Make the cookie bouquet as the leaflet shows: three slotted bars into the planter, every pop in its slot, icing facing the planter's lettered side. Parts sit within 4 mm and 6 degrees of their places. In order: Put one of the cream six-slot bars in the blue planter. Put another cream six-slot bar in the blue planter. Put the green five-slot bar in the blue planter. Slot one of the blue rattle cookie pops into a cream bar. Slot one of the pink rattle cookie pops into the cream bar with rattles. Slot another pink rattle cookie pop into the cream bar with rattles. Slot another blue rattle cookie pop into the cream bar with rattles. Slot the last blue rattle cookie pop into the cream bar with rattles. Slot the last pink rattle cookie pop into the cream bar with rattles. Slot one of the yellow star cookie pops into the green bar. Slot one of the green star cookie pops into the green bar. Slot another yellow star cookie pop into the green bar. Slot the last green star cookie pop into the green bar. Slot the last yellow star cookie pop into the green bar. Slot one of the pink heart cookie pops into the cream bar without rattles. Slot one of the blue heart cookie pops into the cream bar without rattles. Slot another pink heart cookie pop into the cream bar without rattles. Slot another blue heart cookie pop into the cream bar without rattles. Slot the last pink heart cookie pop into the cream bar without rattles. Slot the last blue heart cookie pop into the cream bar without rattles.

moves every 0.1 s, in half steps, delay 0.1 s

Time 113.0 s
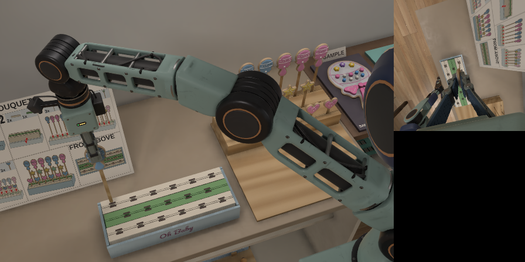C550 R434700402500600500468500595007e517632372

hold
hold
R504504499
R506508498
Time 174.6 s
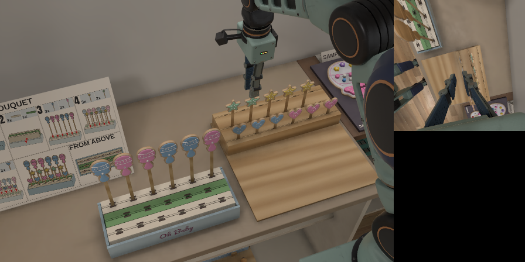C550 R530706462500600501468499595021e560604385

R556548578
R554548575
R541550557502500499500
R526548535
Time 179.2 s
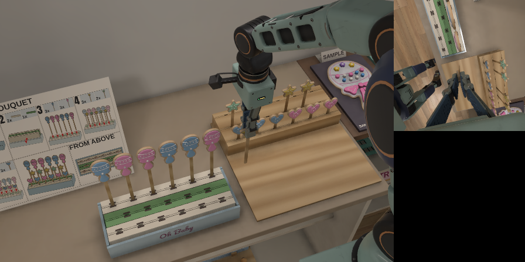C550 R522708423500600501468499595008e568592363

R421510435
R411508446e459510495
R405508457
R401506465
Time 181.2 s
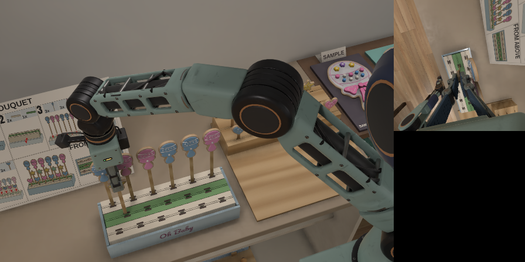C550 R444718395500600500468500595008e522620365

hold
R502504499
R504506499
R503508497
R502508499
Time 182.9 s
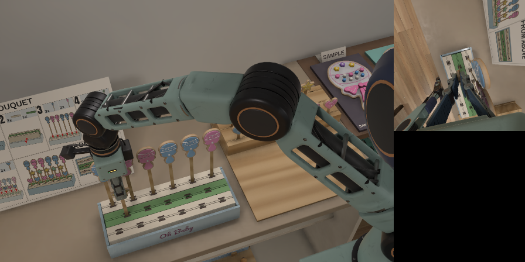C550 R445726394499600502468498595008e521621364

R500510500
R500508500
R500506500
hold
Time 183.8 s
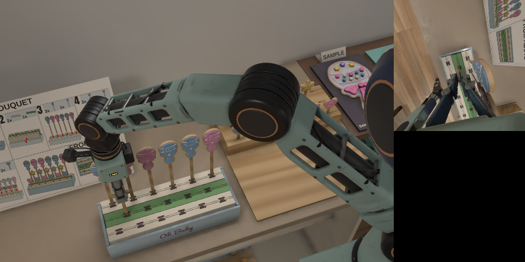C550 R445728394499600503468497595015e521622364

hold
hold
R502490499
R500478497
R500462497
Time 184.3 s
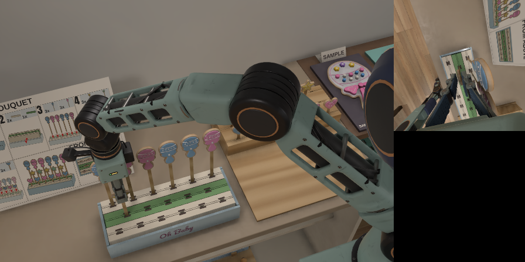C550 R445727393499600503468497595015e521621364

R504454499
R516452497
R537456495
R567470497
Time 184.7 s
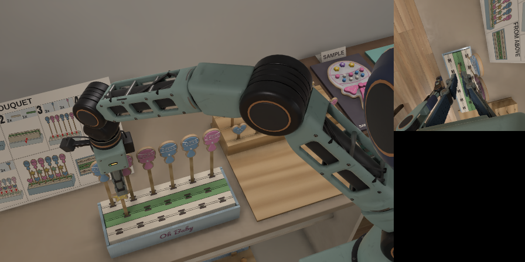C550 R448717393499600503468497595015e525617363

R592488502
R603498511
R603502521
R602504530
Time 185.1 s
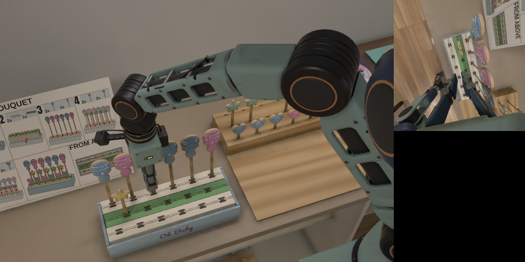C550 R468715394498600503468497595015e538605361

R599506532
R599506532e547474495
R601504531
R599504532
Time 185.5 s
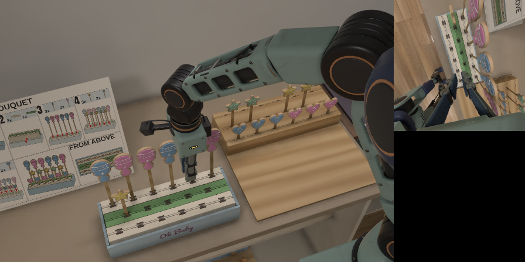C550 R487716401498600503469497595015e551597360

R597506536
R592506546
R582506559
R562506576499500496500
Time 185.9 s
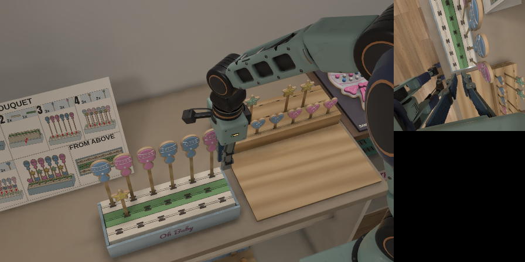C550 R511717411498600503469497595015e562593361

R541506591497500497503
R520506600
R507504606502500499503
R498504605502500499500
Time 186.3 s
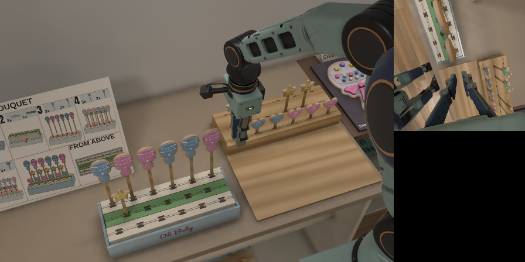C550 R518718431499600501468499595019e561596370

R497504603
R497506603500500500500e473546561
R497504603500500500503
R495504605
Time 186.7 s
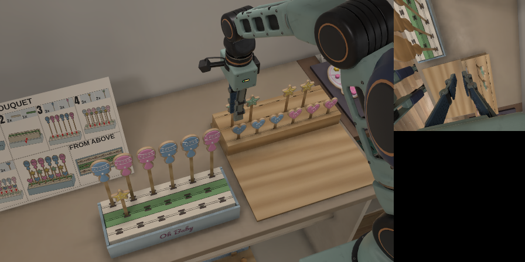C550 R518719454500600500468500595020e555605384

R498506598500500500500
R499518571
R499528540
R498524517
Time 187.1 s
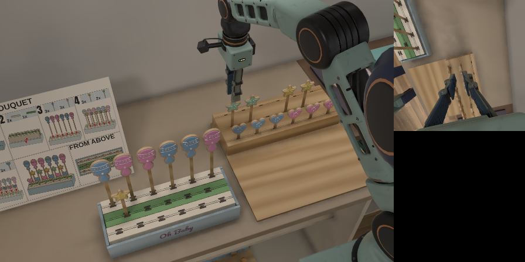C550 R517722473500600499468501595022e552618398

R499516506
R500510500
hold
hold
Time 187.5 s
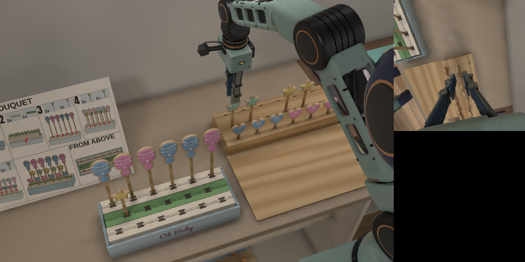C550 R517725474500600500468500595022e552621400

hold
R500512497
R502526496500500500495
R500538497
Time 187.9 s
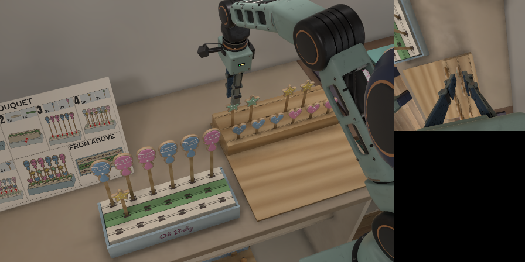C550 R517727474500600500468500595022e551621400

R500540500500500500492
R500528500
R500516500500500500494
R500506500
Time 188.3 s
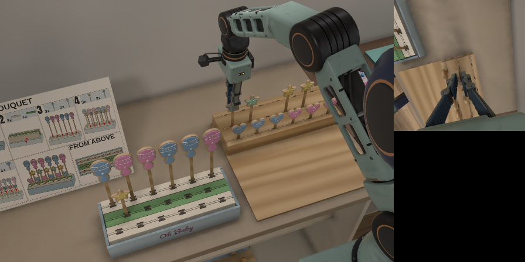C550 R517734473500600500468500595013e550624402

R500504500
hold
R500504500500500500497
hold
hold
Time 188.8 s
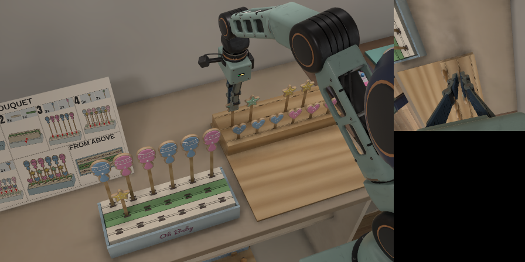C550 R517734473500600500468500595007e550624402

R500488500
R500470500
R500444500
R500428500
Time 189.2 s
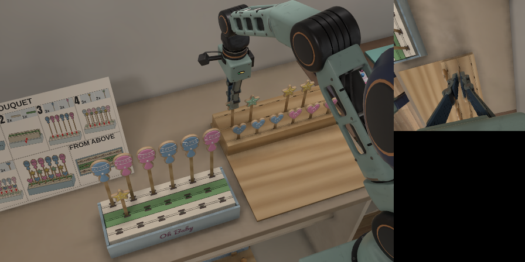C550 R517731473500600500468500595007e551622402

R500408500
R498398494
R494406471
R489426442
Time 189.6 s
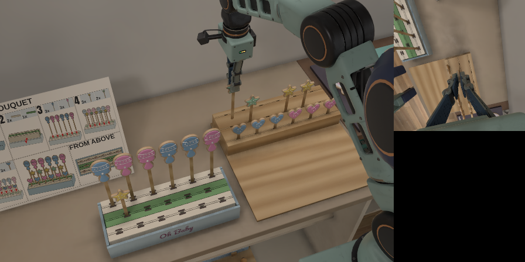C550 R517712473499600501468499595007e554616397

R483456413e504448429
R482484396e506450425
R489504390
R501512391
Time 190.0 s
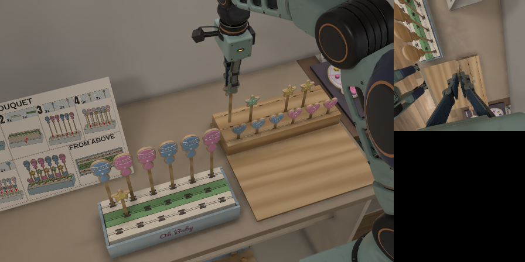C550 R514702455499600501468499595007e556604382

R514518390
R520520393
R518522392
R505522392
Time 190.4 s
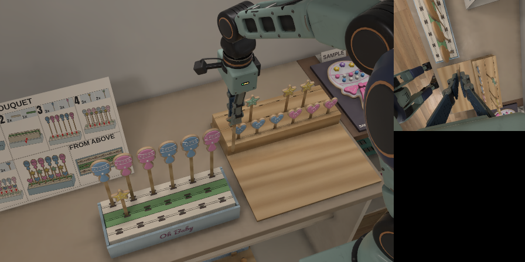C550 R516705434500600501468499595007e563595368

R472520404
R441518419
R415514441
R398510457
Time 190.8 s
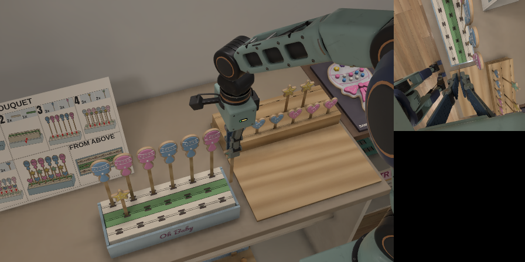C550 R511710410500600501468499595007e566592359

R391506468
R391508471
R389508472e431532505
R390506477
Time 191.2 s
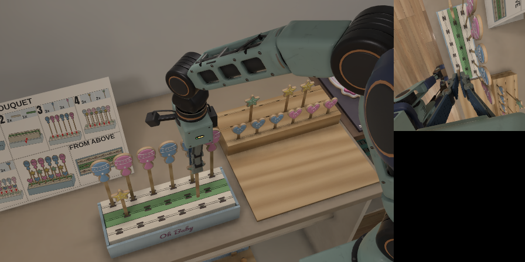C550 R491711402501600500468500595007e553597362

R389502488
R395504498
R424516503
R453528503
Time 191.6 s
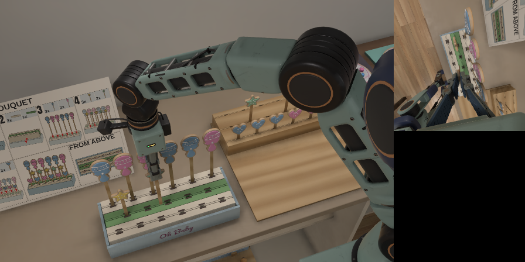C550 R464713398501600500468501595007e537607364

R478524502
R494516502
R501508502
R503504500501500502500
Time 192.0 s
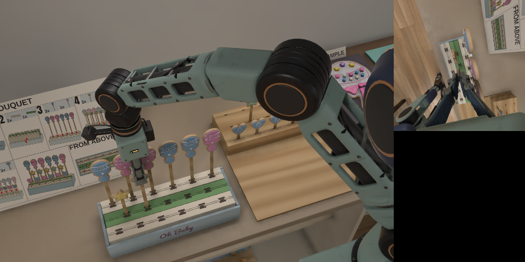C550 R458717398501600500468500595007e531612366

hold
hold
hold
hold
R498502501
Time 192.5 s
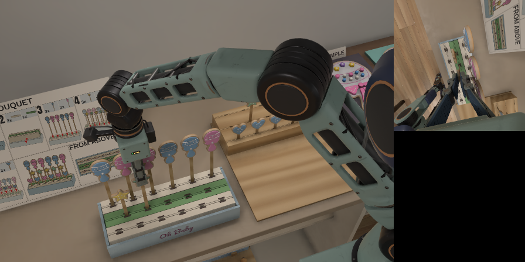C550 R458718398500600500468500595007e531612365

R498504501
R498506501
R501508502
R501510502
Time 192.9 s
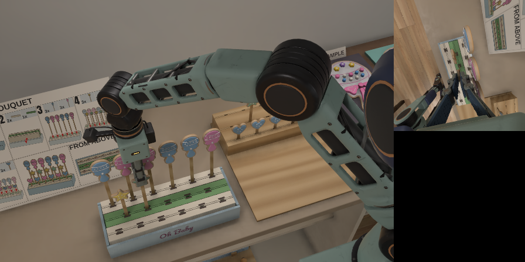C550 R458719399500600500468500595007e531612366

R500512500
R500512500
R500510500
R502510499501500502500
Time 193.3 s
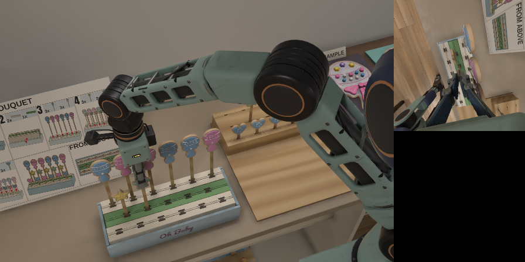C550 R458721399500600500468500595007e530613366

R500510497
R500510497
R499510498503500500500
R499510498
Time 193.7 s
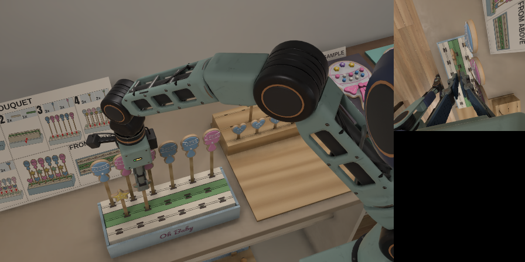C550 R458724398499600501468499595007e530613366

R502510499
R502512499501500502500
R502510499
R500508497
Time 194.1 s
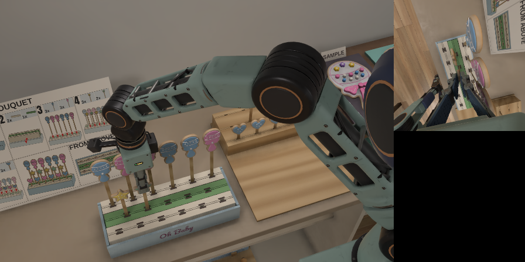C550 R458726398499600502468497595007e530613366

R499510498
hold
R500500500
hold
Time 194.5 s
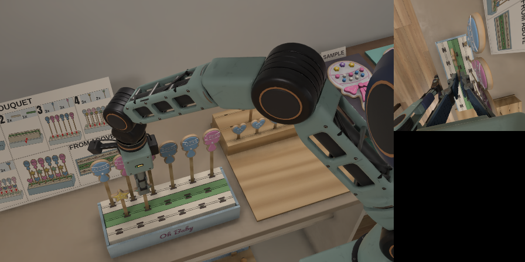C550 R458727398499600503468497595007e529614365

hold
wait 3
R500500500500500500508
hold
hold
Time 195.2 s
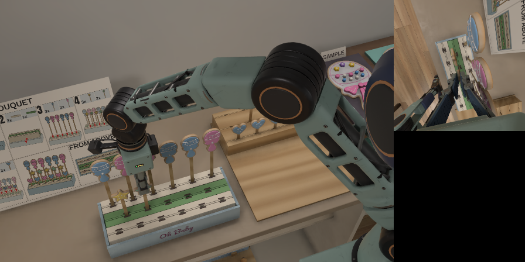C550 R458727398499600503468497595009e529614365

hold
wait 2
R500490500
R500478497
R500464497
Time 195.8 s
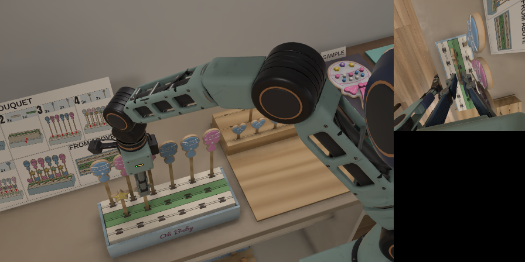C550 R458726398499600503468497595015e530613365

R503456497
R517450499
R537454495
R569472495
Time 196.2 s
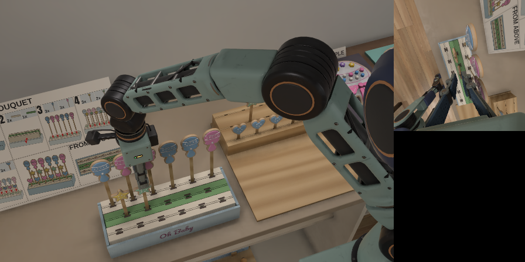C550 R460717397499600503468497595015e534609364

R594490501
R602500514
R603504524
R601506528
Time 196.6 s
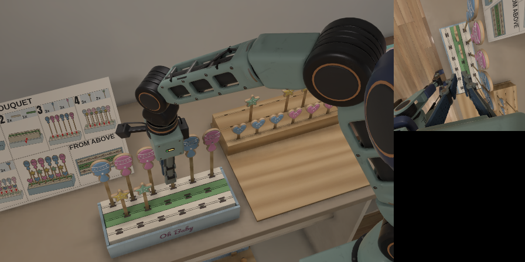C550 R478714398498600503468496595015e547600361

R599506532
R600508534
R600508537
R594506545
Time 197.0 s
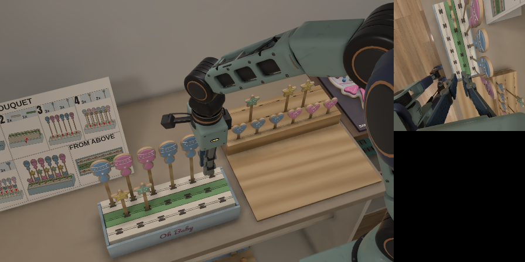C550 R501715405498600503468497595015e560594361

R587506555
R582506568
R572506578497502497500
R561506584
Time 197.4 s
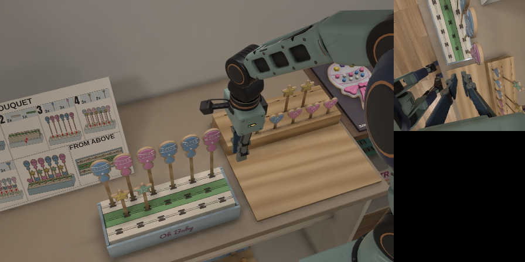C550 R520716418498600503468497595015e567593363

R557506591500500497503e490516542
R551504590
R548502590
R551504593500500500500
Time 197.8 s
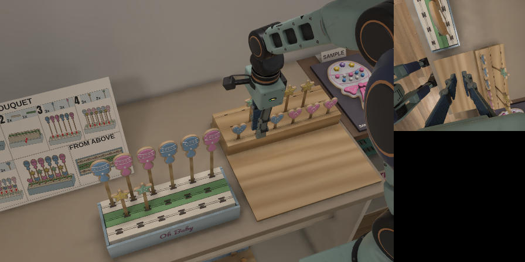C550 R533718437499600501468498595018e566596372

R551504593
R549504591
R551504593500500497503
R551506593
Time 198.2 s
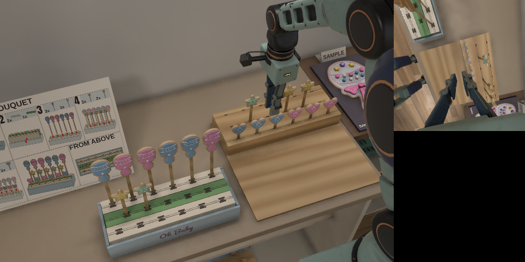C550 R544718458499600501468499595018e566602385

R551506593
R550504589
R547506586
R534518563500500500500
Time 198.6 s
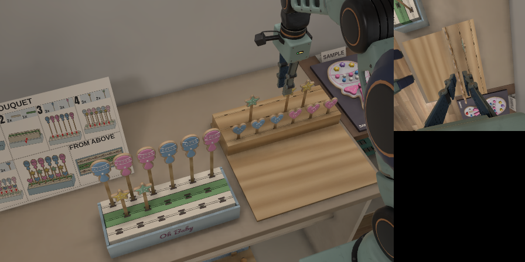C550 R553719476500600500468500595021e569612400

R521528538
R508526516
R501516504
R500508500
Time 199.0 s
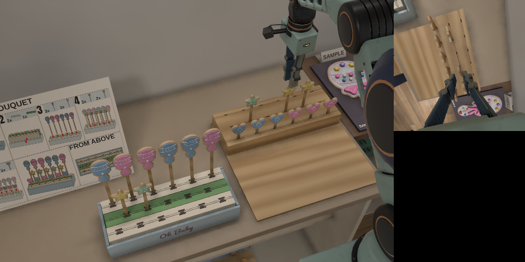C550 R560724488500600499468501595021e571620408

hold
hold
hold
R500512503
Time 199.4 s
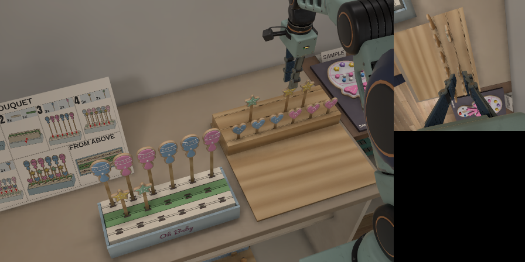C550 R560725488500600500468500595021e571620408

R500526503500500500495
R501536502
R500540500500500500494
R500530500e489512506
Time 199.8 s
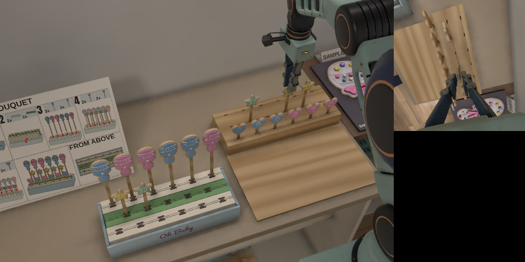C550 R560731488500600500468500595015e570622409

R500516500502500499494
R500506500
R500504500
hold
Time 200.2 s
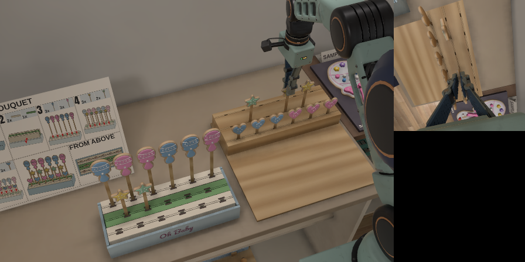C550 R560734488500600500468500595008e569624410

R500504500500500500497
hold
hold
R500488500
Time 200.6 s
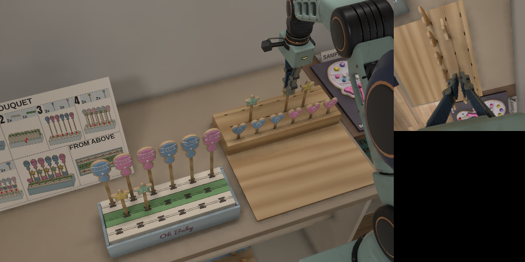C550 R560734488500600500468500595007e569624410

R500470500
R500444500
R500428500
R499410498
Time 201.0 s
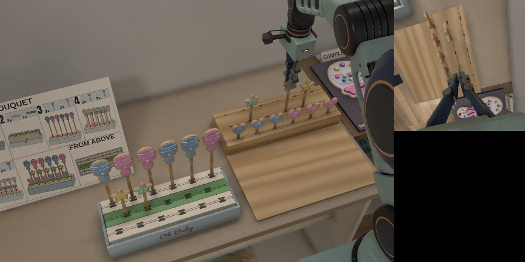C550 R560726488500600501468500595007e569621408

R497402490
R489410465
R479432437
R472462412
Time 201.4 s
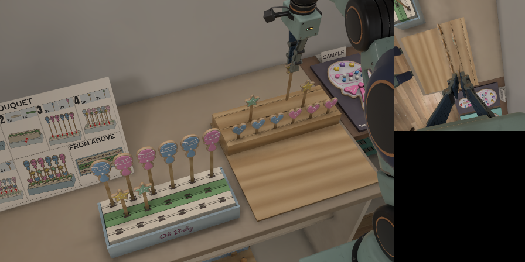C550 R558706483500600501468499595007e571612400

R466488401
R460502398
R453506402
R444510401
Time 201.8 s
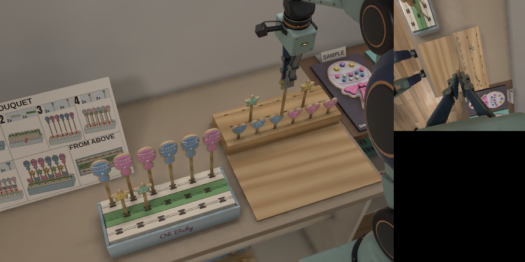C550 R551703461500600501468499595007e571600384

R441510406498500501500
R441510409
R439512407
R438512409
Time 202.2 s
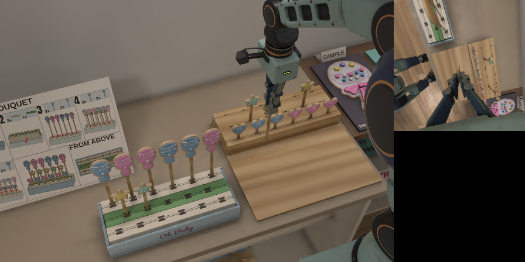C550 R538706440500600501468499595007e571594371

R439512410
R436512413
R429512416
R419512424
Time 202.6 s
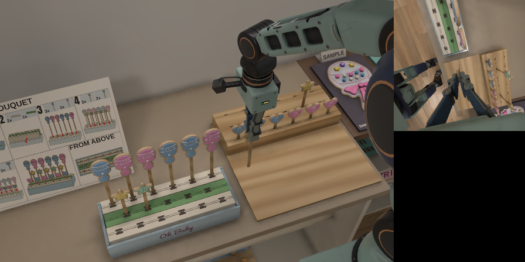C550 R526708423500600501468499595007e570592362

R411510436
R402510451e454512501
R397512460
R395510470
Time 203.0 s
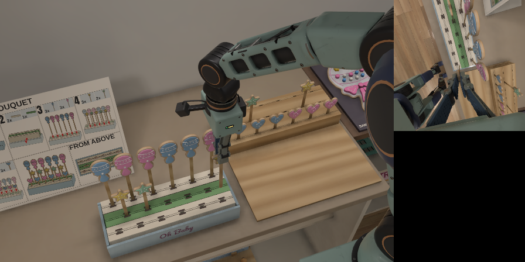C550 R504711407501600501468500595007e563593361

R393508477
R390506486500500503500
R398506496
R426516504
